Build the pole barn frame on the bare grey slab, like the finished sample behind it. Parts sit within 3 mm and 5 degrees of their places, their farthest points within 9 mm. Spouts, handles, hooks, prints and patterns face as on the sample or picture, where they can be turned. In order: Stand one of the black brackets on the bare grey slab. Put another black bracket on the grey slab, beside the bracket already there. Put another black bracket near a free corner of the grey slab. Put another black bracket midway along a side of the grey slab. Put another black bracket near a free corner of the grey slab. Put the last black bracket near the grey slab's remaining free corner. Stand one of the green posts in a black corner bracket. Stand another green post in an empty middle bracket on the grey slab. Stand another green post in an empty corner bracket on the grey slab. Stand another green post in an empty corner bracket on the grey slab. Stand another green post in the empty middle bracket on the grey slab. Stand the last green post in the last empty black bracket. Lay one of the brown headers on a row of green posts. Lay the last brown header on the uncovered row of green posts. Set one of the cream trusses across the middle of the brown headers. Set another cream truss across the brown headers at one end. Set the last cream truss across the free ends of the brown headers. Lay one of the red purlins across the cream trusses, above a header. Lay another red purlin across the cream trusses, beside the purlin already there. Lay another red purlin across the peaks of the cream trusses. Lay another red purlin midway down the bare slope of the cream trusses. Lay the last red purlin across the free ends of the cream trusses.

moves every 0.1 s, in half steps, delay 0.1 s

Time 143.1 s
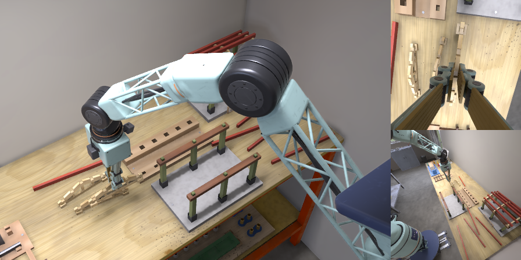C549 R443801466499600501557501418007e536653422

R554424517498532499500
R565446523498538499500
R567462524500540497500
R567476524498540496500
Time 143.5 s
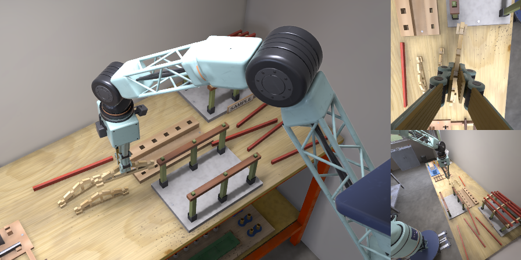C549 R455786469498600500537501407007e549644421

R565484523500538497500
R567488524500538497500
R567490524500540497500
R567490524500540497500
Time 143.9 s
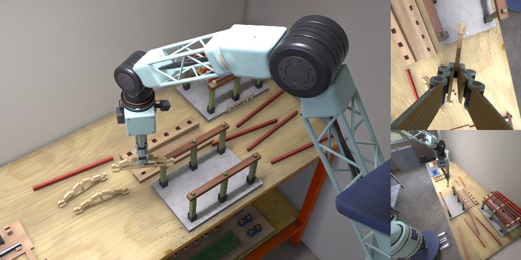C549 R469783474499600500509500400007e558638421

R568492522500538497500
R566492521501538496500
R565492523501538496500
R565492523500538497500
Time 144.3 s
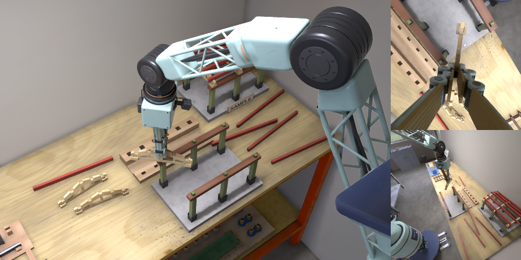C549 R483781479499600500480500402007e567634422

R568492522501540498500
R568494522501540498500
R566492521500538497500
R565492523500538497500
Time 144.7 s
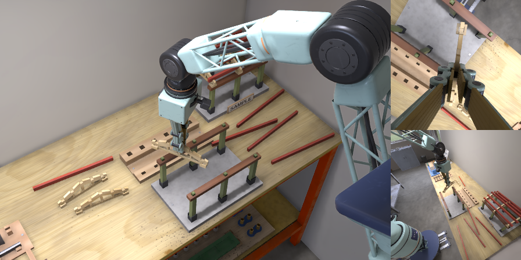C549 R497779484499600500453500412007e576630421

R565496523500538497500
R567502524501538496500
R564514521500538497500
R553530519501532498500
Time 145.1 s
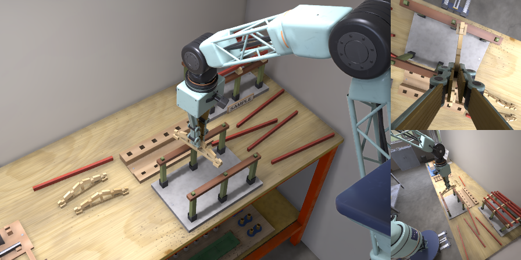C549 R511779488499600500430499429007e583628422

R542540513502524497500
R523540506502512497500
R509530501501504498500
R502514501
